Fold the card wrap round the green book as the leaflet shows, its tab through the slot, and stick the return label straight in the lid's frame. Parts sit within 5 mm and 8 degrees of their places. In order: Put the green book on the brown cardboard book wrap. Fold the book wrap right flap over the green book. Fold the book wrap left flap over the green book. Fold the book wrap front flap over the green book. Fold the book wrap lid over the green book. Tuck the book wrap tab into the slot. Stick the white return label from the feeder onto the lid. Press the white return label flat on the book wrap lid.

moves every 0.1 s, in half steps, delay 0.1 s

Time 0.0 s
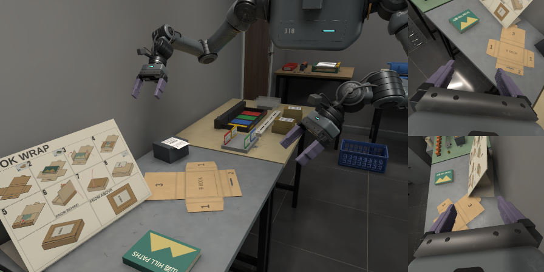C523 R448570518474570434410507543094e507542621 L563592438430570490483497599094e683562465

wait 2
B500501498
B499504491
B499509482
B499514472
B498518463
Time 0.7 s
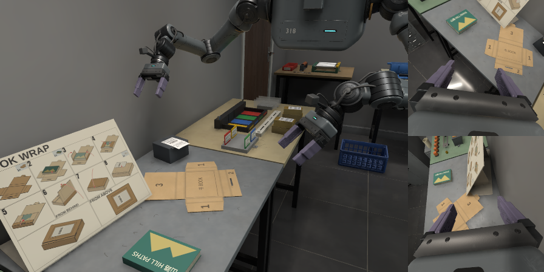C523 R450570525471570435412507547094e514542625 L561592439429570493488497599094e682562460

B498522455
B497525448
B497529442
B498532436
B498534431
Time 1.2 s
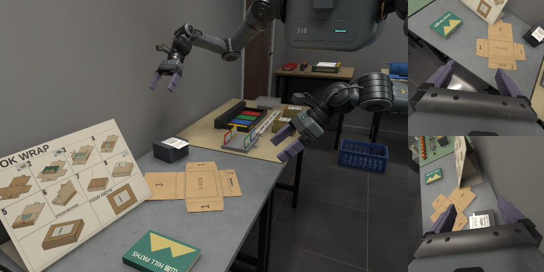C523 R462570552458570443424507564094e545542637 L553592445429570508509497600094e675562441

B497536426
B497538422
B498539420
B498539420
B498539420
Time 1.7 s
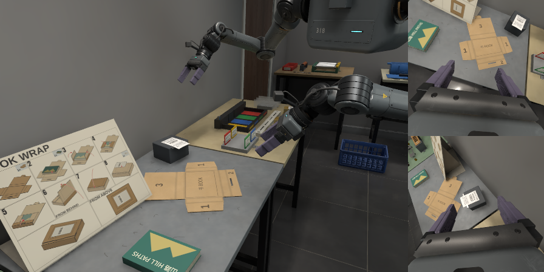C523 R489570585443570457446508584094e593542642 L544592456435570528537497593094e659562416

B497539420
B497538422
B497536426
B498534430
B498532434
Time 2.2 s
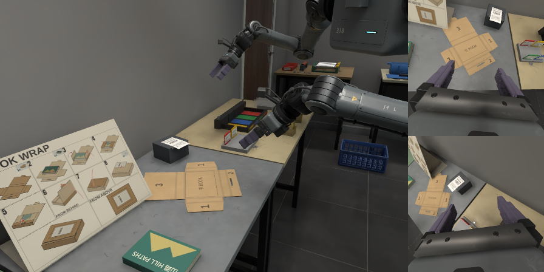C523 R523570608433570475473507596094e639542633 L538592469446570546563497578094e638562398

B498529440
B498526447
B498522455
B498518463
B498514471
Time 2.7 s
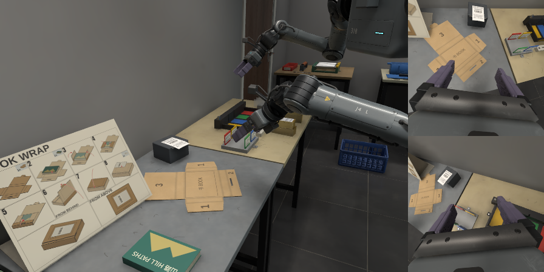C523 R548570618430570489492507599094e667542620 L537592478456570556576497564094e621562389

B498510480
B499505489
hold
hold
hold
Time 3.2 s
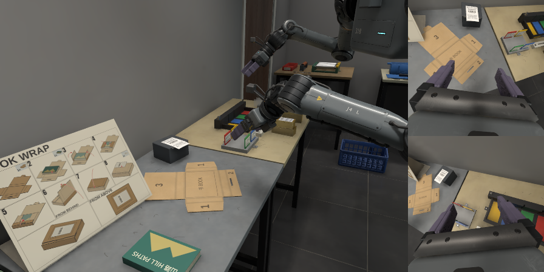C523 R554570620429570492496507600094e672542617 L536592481458570557579497561094e617562388

hold
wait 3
R500502500 L500502500
R500512500e500514500 L500512500e500514500
R500528500e500530500 L500528500e500530500
R500542500e500540500 L500542500e500540500
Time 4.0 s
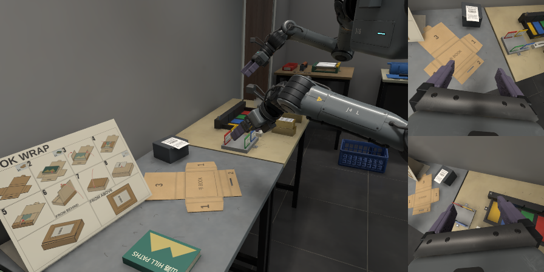C523 R554572620429570492496507600094e672546617 L537594480458570557579497561094e617565388

R500550500e502544496 L500550500e504542500
R500550500e504544496 L500550500e504542500
R500544500e502542500 L502542500e502540500
R500538500e500540500 L500538500e500540500
R500538500e500540500 L500540500e500540500
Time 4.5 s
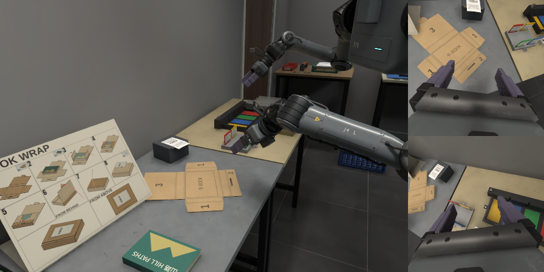C523 R554585620429570492496507600094e673557616 L537607480458570557579497561094e618576388

R500540500e500540500 L500540500e500540500
R502540500e500540500 L500538500e498540500
R500538500e500540500 L500538500e498540500
R500534500e498538502 L500532500e496540500
R500522500e499528506 L500520500e494532501
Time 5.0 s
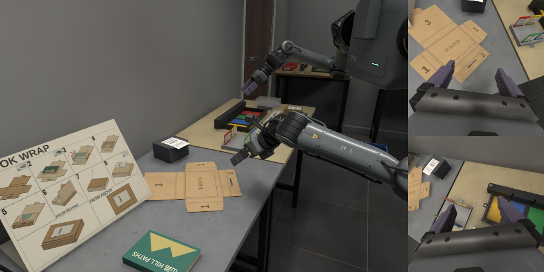C523 R554596620429570492496507600094e672568616 L537618480458570557579497561094e618587388

hold
hold
hold
L500504500
hold
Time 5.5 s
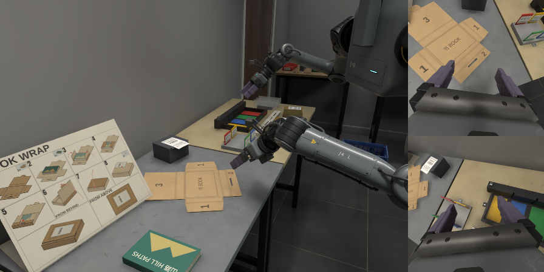C523 R554597620429570492495507600094e672570617 L537619480458570557579497561094e617589388

R495502494498502500460 L498502498502496498460
R486504479494508497460 L489502495503488490460
R474508460487514495460 L477504492504476481460
R458514442481520492500 L463504488508464475500
R451518429479524490460 L458508484509454469460
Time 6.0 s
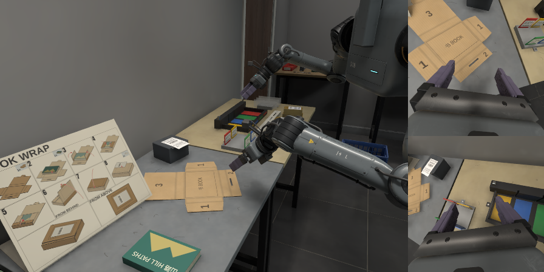C523 R549599614431572492504514599072e666570619 L533620479458573554569488571079e614590391

R450516425477526490460 L456508482511450467460
R450516423475528490460e423502514 L454506485511448469460
R448518423477530490460e414506507 L454508485511446471460
R448518421477530490460e409512497 L454508483511446473460
R448518421477528490463e406520483 L454506481510444475500
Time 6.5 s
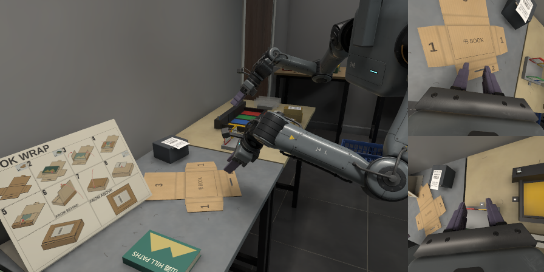C523 R535604593436577494531533589030e644571622 L521622475457580541522465591019e605590402

R448520421477528490500e403522474 L456506482510444477500
R448518421477530490500e403514472 L454506485512444479500
R450518421477530490500e403502472 L456508482512442479500
R450518421479530490500e405494471 L456506482510442481500
R448518421479532490500e406490465 L456506482510442483500
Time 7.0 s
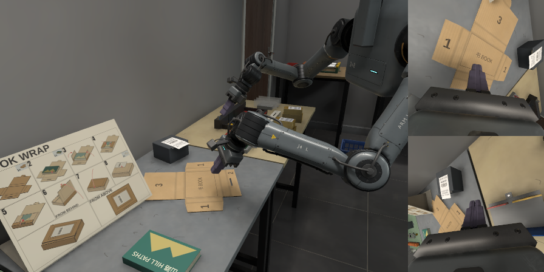C523 R521609571442581494557546568000e618573614 L508624470457586527464456583000e598589413

R448516421479532490500e409496453 L454506483511442487500
R450518421481530490500e416500444 L454506483511440489500
R450518421481532492500e425508431 L456506482511440489500
R448520423481532492500 L456508482509442491500
R446526425483530492500 L458512482510444495500
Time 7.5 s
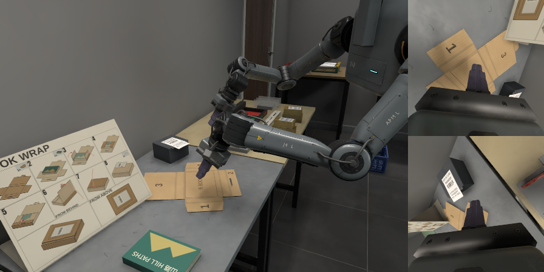C523 R506614550447585496578550538000e596574598 L496626465457590512422457545000e592587422

R445532429485526493500 L462514484508450497500
R445540437487522493500 L467520487506460497500
R446548447491518495500 L469524491506468499500
R445552457494512499500 L473528491504476502500
R448556461494510499500 L479528490502482502500
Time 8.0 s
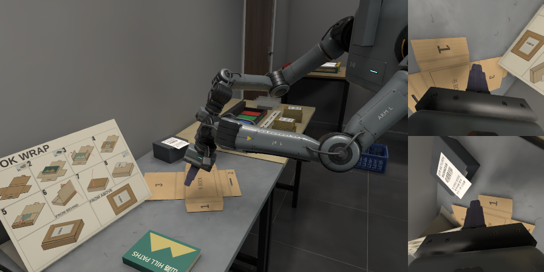C523 R491624532452588497587548514000e584575579 L486631462458591501410458507000e588583423

R448556465496508498500 L481530492502486500500
R451550469496506500500 L481528494502488500500
R460540478498506500500 L483522496502490502500
R475530486498504500500 L492516499502492500500
R487518491 L496508498
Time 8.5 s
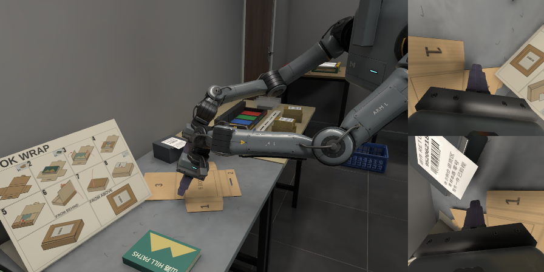C523 R479637524454589497588546506000e577571567 L481638460457590497410457496000e585580425

R494508497
L500502502
hold
hold
hold
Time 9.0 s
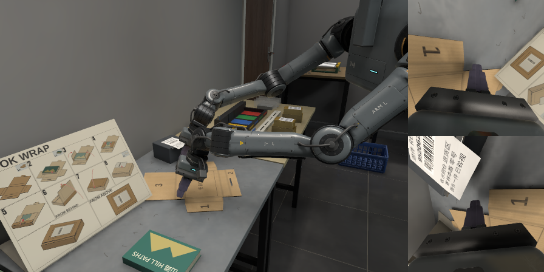C523 R477639523453588497588547506000e577571566 L481639460458591497410458495000e584580425

R500512502500502500500 L500512504
R500524504 L501524508
R504528504 L503528510500500502500
R504526502 L503526508
R504522500 L504522502
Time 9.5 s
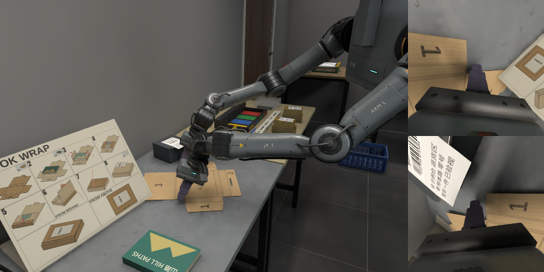C523 R478644524453588497588547505000e578572565 L481645462457590497410457495000e584580426

R504516500 L504516502
R510508503 L510510503
R517504506 L517502506
R519502512 L519500510
R518500514 L517500512
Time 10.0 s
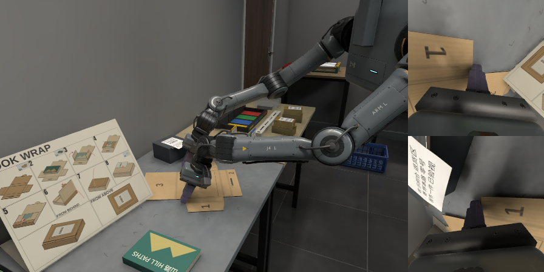C523 R481647525453588497588547505000e580574568 L484647463457590497410457495000e587582425

R518500516 L518502516
R518500516 L520502516
R520500514 L522502516
R520500514 L520502514
R518500514 L518502514
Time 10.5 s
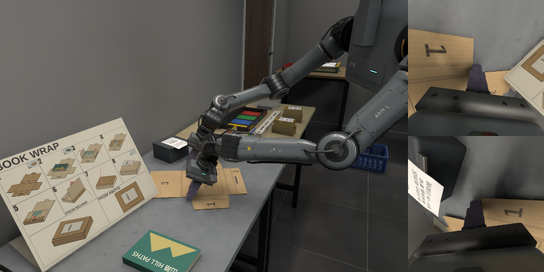C523 R486646529453588497588547505000e584577574 L489646467457590497410457495000e590585425

R518502514 L518502514
R511502509 L511502511
R504500504 L504502504
hold
hold
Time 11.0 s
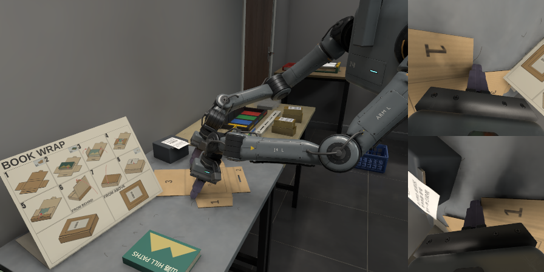C523 R488646531453588497588547505000e586578576 L491647469457590497410457495000e591586425

hold
hold
hold
hold
hold
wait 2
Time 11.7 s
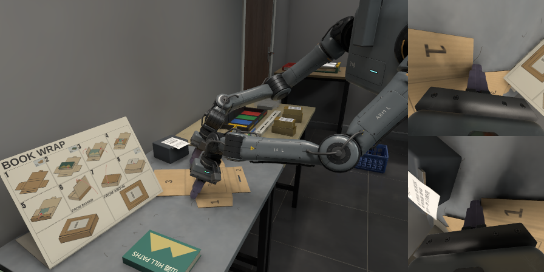C523 R488647531453588497588547505000e586578576 L491647469457590497410457495000e591586425

hold
hold
hold
hold
R498480498 L500480500
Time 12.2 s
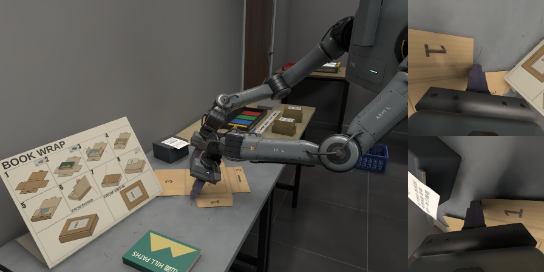C523 R488647531453588497588547505000e586578576 L491647469457590497410457495000e591586425

R497460494498498500500 L500460504
R504452481496490500500 L518452522502502500500
R517454470494482501500 L540454538504502500500
R528458461492476501500 L557462548506502499500
R532464455490474501500 L564466552506502499500
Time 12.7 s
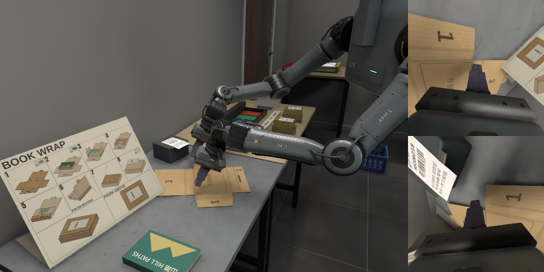C523 R491635525453588488587548514000e586577579 L499635476457590500410457495000e596590427

R531472449488472503500 L566472556504504502500
R533482444488470503500 L571480561504504502500
R537492444488470505500 L577490565506504499500
R538496442487468507500 L579498568506504499500
R538500442487468509500 L579500568506504501500
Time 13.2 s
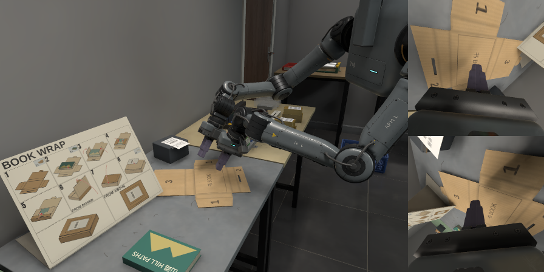C523 R501630510456583466578554532000e590580581 L519630493457590506410457496000e607597430

R538498440487468511500 L579500566506502501500
R536498442485470512500 L577502563506502499500
R535498446487472511500 L573500561506504499500
R526500459491480511500 L557500550506504499500
R517498472493488509500 L537500532
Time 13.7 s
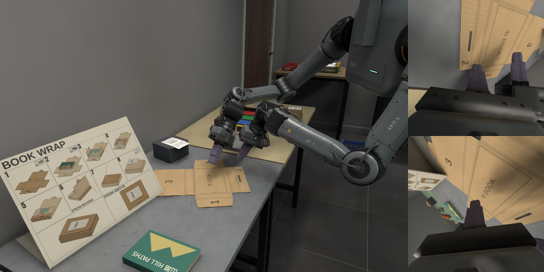C523 R510630495459574446562566543000e594583583 L539630509456589513410456496000e613599430

R509500485494492505500 L518500516
R503500494 L507500507
R500500498 L502500504
hold
hold
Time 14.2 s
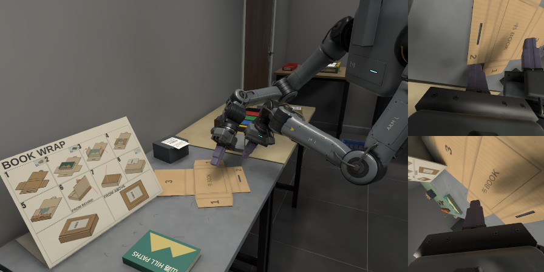C523 R511630493460571443559568544000e595584583 L542630512456589513410457496000e613599431

R500500500
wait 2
B501499501
B505495505
B512487512
B521478521
L494498505502500502500 B530470529
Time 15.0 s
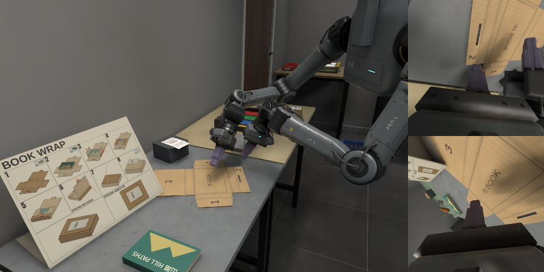C523 R508630492461571442558568545000e587584586 L538631512456589512410457494000e610599434

B537463535
B542459539
L496498502 B544457542
B545456542
B543458541
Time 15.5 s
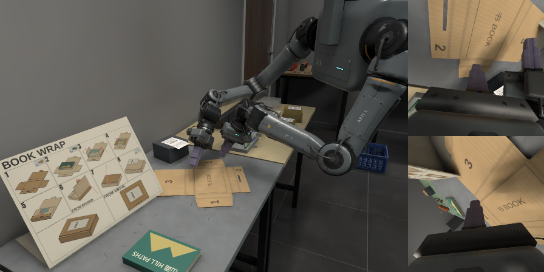C523 R486630492470571437551568553000e550584596 L513630516454589506412456480000e595599449

B539462538
B533467532
B527473525
B518481518
B509491509
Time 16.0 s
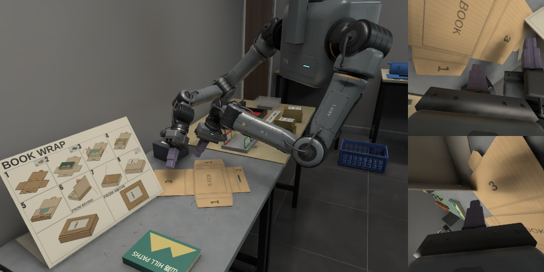C523 R468630489478572434544568559000e522584600 L491630516454589501415456470000e583599459

hold
hold
hold
hold
hold
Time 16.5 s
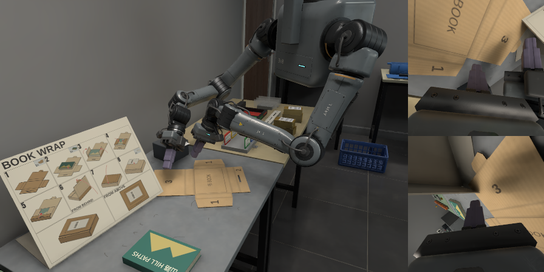C523 R467630489479571433543568559000e521584600 L491630515454589500416456469000e583599459

hold
hold
hold
R500502500 L500502500
R497518494 L500518498
